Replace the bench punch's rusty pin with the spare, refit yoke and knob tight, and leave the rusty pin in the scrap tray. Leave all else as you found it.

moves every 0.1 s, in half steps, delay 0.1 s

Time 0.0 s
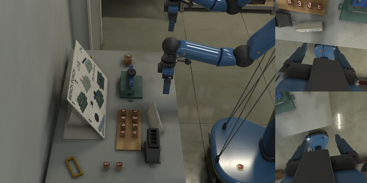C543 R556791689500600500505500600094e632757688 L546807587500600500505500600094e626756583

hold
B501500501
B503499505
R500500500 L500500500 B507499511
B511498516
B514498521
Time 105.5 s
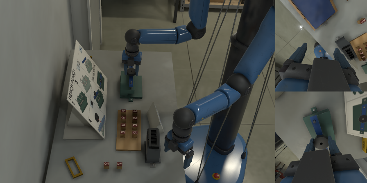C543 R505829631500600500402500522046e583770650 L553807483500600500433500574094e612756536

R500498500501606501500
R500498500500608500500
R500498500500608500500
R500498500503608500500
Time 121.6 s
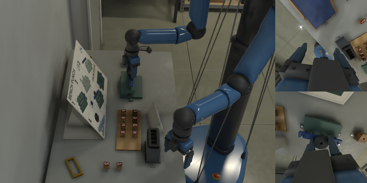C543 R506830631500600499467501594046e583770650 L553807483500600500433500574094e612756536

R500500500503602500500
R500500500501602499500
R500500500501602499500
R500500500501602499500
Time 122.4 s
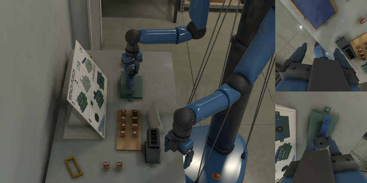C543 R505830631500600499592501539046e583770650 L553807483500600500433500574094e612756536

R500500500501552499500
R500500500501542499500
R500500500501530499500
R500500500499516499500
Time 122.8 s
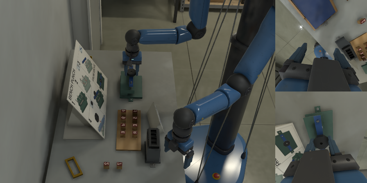C543 R505830631500600500600500502046e583770650 L553807483500600500433500574094e612756536

hold
hold
R500500500500504500522
hold
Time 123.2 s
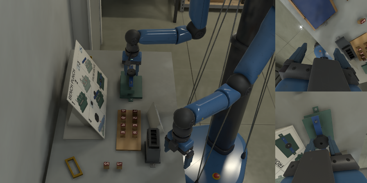C543 R505830631500600500600500497046e583770650 L553807483500600500433500574094e612756536

hold
hold
hold
hold
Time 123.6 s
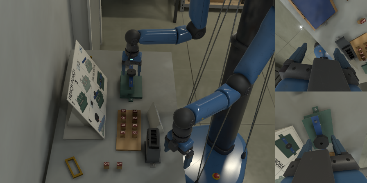C543 R505830631500600500600500495068e583770650 L553807483500600500433500574094e612756536

R500496500
R500484500
R503470500
R507460499
R516456494
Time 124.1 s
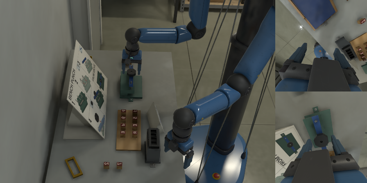C543 R506826631500600500600500495068e583770650 L553807483500600500433500574094e612756536

R541456485
R562460477
R571468474
R571476474
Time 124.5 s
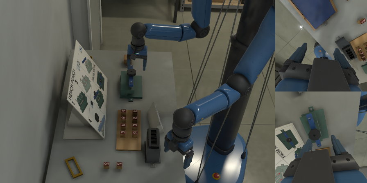C543 R514817628500600500600500495068e589769653 L552807483500600500433500574094e612756536

R555484481
R535492488
R516498494
hold
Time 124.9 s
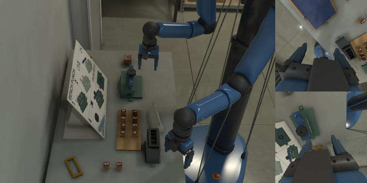C543 R526813624499600500600501495068e597767659 L553807483500600500433500574094e612756536

hold
hold
hold
hold
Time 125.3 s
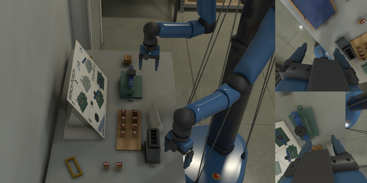C543 R526813623500600500600500495068e597767659 L552807483500600500433500574094e612756536

hold
hold
hold
hold
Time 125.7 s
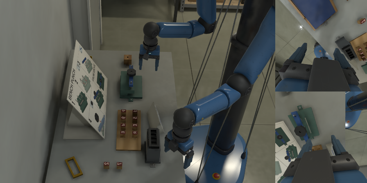C543 R526813623500600500600500495068e597767659 L553807483500600500433500574094e612756536

hold
hold
hold
hold
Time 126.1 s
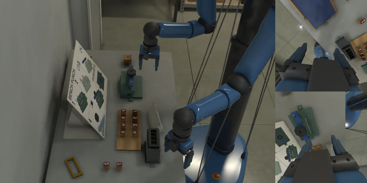C543 R526813623500600500600500495068e597767659 L553807483500600500433500574094e612756536

done
